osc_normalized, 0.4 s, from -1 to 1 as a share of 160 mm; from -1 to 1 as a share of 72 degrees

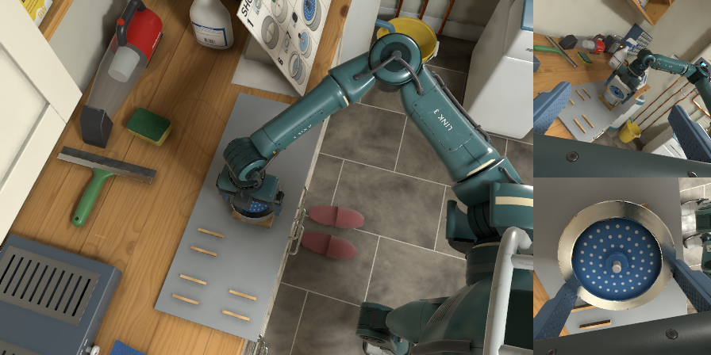R 492 -255 84, 0 1 -100, -99 12 0, 107. L 431 202 297, 35 -94 -7, -84 -34 42, 110. Base. Camera 354 106 1064, 11 -39 -91, -98 -19 -4

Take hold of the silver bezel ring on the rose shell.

[0.026, 0.005, 0.000, -0.006, 0.001, -0.137, -1.00, 0.000, 0.000, 0.000, 0.000, 0.000, 0.000, -1.00, 0.000, 0.000, 0.000]
